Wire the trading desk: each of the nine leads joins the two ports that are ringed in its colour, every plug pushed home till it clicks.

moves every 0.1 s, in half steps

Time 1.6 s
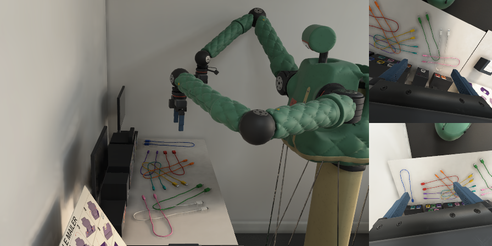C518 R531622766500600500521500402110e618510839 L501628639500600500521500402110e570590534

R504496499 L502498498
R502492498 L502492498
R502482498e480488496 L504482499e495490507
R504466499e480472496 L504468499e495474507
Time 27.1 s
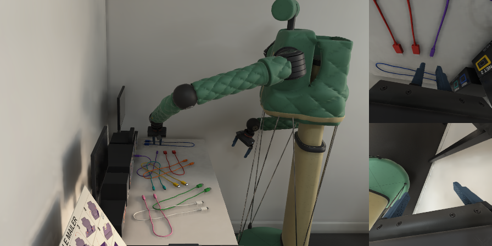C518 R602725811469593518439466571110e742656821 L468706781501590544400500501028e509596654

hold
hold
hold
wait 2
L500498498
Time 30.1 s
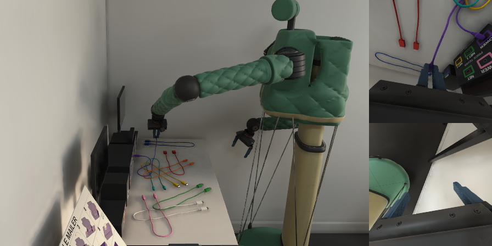C518 R602725811469593518439466571110e743656821 L466688766490590542403500477011e511583640

L486428400500452500500e533458411
L487434396500448500500e539464412
L485446393500446500500e545476413
L486462389500444500500e549488417
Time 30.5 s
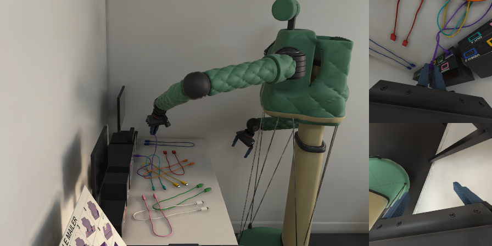C518 R602725811469593519439466571110e742656821 L464676746476590537416500446011e520575620

L483476381500442500500e550496426
L483490381498440498500e549504434
L483508381498440498500e548516442
L483526379498440500500e544526451
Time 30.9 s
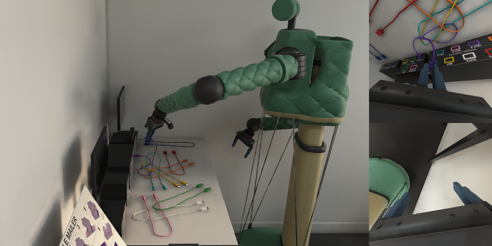C518 R602725811469593519439466571110e742656821 L459675716462590521452500412011e531576604

L484540387500444502500e539528461
L487552396500446502500e532530472
L488560402498450500500e527534479
L488564406498452500500e524536483
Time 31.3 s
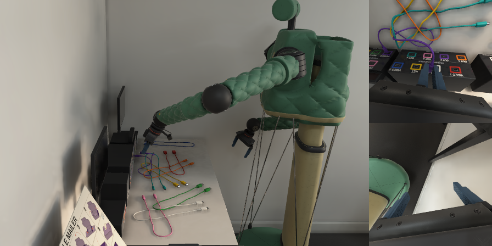C518 R602725811469593519439466571110e742656821 L455687693457590504490500400011e539582596

L491552426500462500500e515528492
L494536449500474500500
L497516473
L503502494500496500500
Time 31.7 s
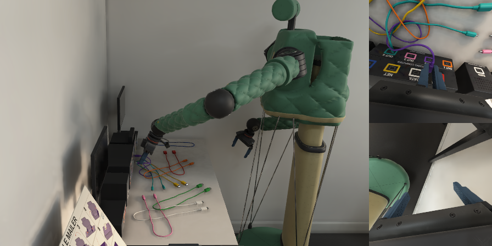C518 R602725811469593519439466571110e742656821 L454695683457590497506500400011e542586594

hold
hold
hold
hold
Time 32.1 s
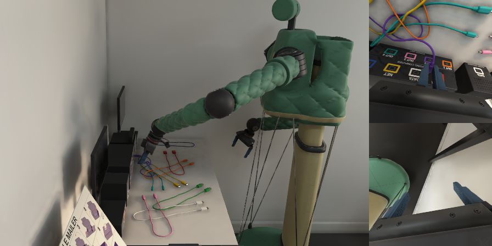C518 R602725811469593519439466571110e742656821 L454695683457590497507500400011e542587594

L502496502
L501496504
hold
hold
hold
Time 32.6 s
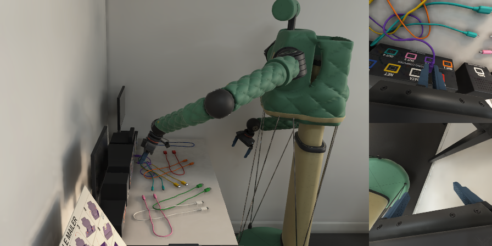C518 R602725811469593519439466571110e742656821 L454695684457590497507500400011e542587594

L500524502500500502500
L498552502499500504500
L496568499497500506500e489538523
L492568499e487534525
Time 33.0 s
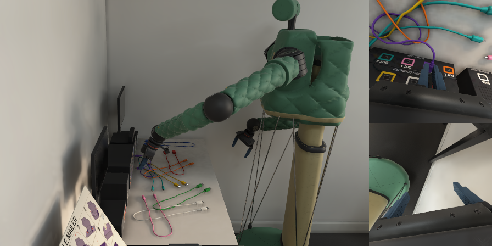C518 R602725811469593519439466571110e742656821 L453705683455589497507500400011e541592597

L484548500499500504500e487530525
L476524499e487516521
L476504501
L482498502
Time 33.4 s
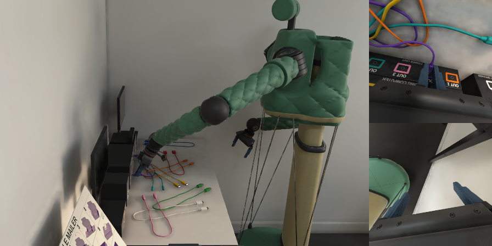C518 R602725811469593519439466571110e742656821 L449712683454589496507500400011e538596601

L484496500
L480496499
L478496499
L476496499
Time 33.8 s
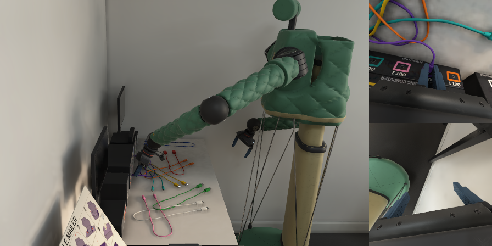C518 R602725811469593519439465571110e742656821 L447712683455589496507500400011e537596602

L480496499
hold
L492496501
L502496502
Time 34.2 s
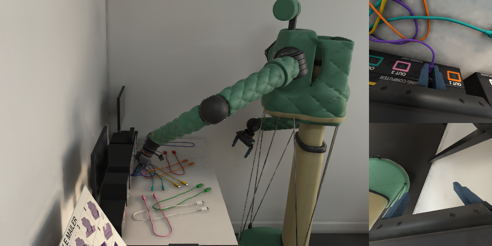C518 R602725811469593519439466571110e742657821 L446712683456590496507500400011e537596603

hold
L502496502
hold
hold
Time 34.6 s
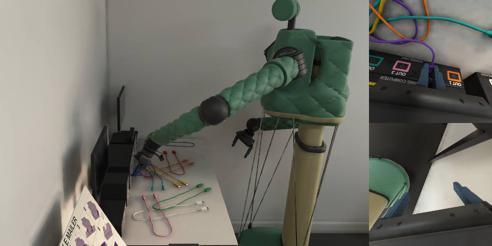C518 R602725811469593519439466571110e742656821 L446712683454589496507499400011e538596602

L502496502500500502526
hold
hold
hold
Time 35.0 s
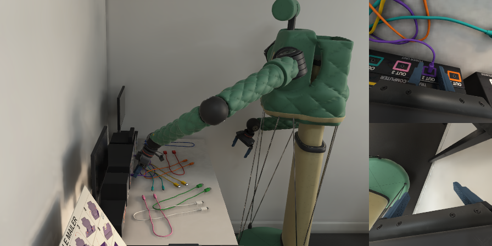C518 R602725811469593519439466571110e742656821 L446712683454589496507499400037e538596602

L506492501
L516472502
L530446504e509472479
L541420507e514458470
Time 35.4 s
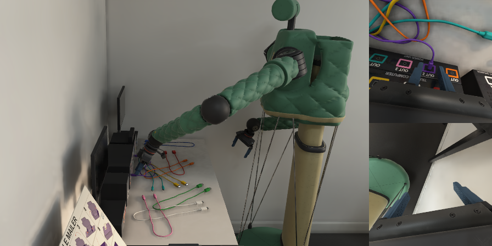C518 R602725811469593519439466571110e742656821 L449707683454588496507500400037e540593599

L544410520e513462473
L529434558500502498500e487482508
L510474598e456506549
L497496621e440522573
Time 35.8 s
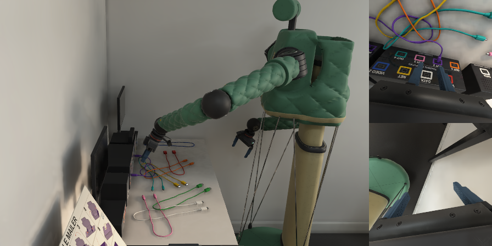C518 R602724811469593519439465571110e742656821 L455694695454589497506500400037e537589600

L494502624500502500500e442526579
L497502621e445526582
L497498623500502500500e444526590
L497498617e451524589
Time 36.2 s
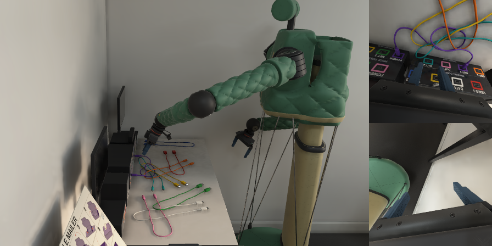C518 R602725811469593518439466571110e742656821 L454695721454589497505500400037e525594618

L497498621500502500500e452522595
L495498620e455522597
L497500621500502498500e459522602
L497498623e463520604
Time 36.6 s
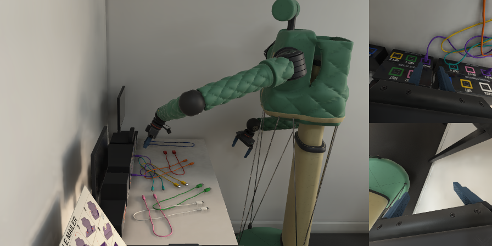C518 R602725811469593519439466571110e742656821 L453696747455589498504500400037e515599638

L494496624e469520605
L496496625502502500500e472520609
L497496623e476516610
L495500620500502500500e482518615
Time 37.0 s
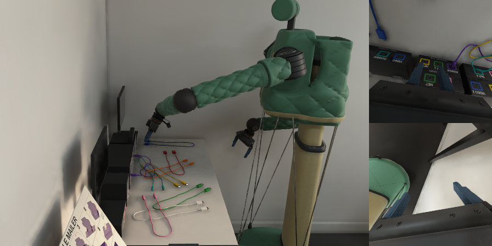C518 R602725811469593518439466571110e742656821 L451696773456590499503500400037e509602661

L495502620e487520617
L495504620500502500500e493520618
L495508618e499518621
L496518612502502500500e507524618
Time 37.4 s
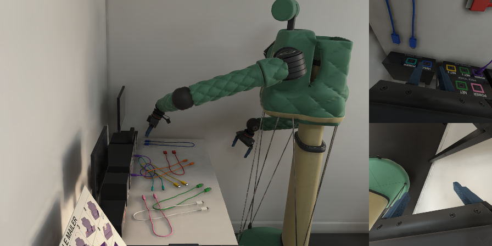C518 R602725811469593518439466571110e743656821 L449698800456590499502500400037e507606687

L498528595e513526604
L501542559
L499546520
L500530500
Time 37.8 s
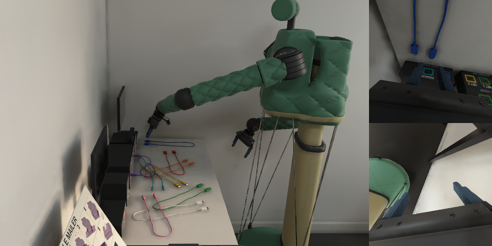C518 R602725811469593518439466571110e742656821 L449706814456590499501500400037e510612702

hold
hold
L502498498
hold
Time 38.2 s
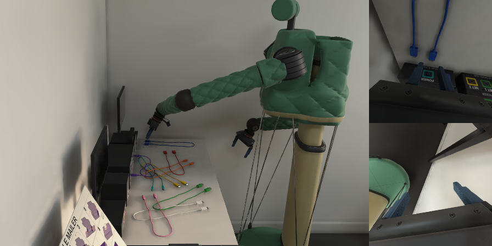C518 R602725811469593518439466572110e743656821 L449708814456590500501501400037e511613703

hold
L501496496
L501496492
hold
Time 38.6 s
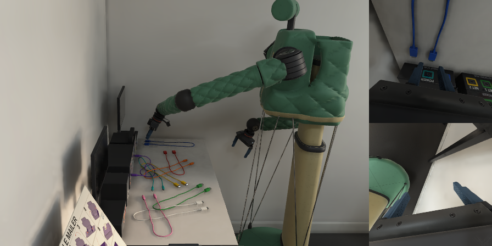C518 R602725811469593518439466572110e743656821 L449708814456590500501500400037e511613702

hold
hold
L502520500
L502542500
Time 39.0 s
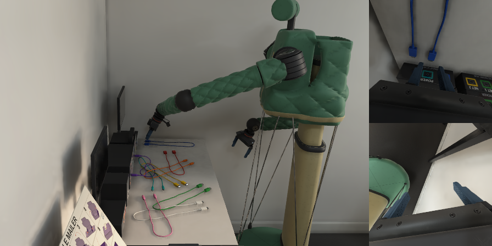C518 R602725811469593518439466572110e743656821 L449710814456590500501501400037e511614703

L502550498e515528526
L500544498e513522526
L501526496
L502506498
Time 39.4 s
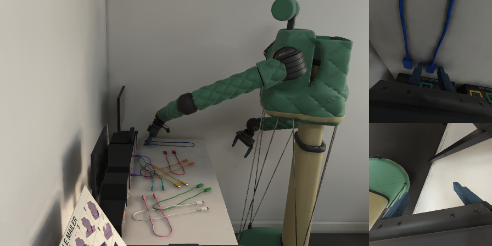C518 R602725811469593518439466571110e742656821 L449719814456590500501500400037e514618706

hold
L502496498
L502496498498498500463
hold
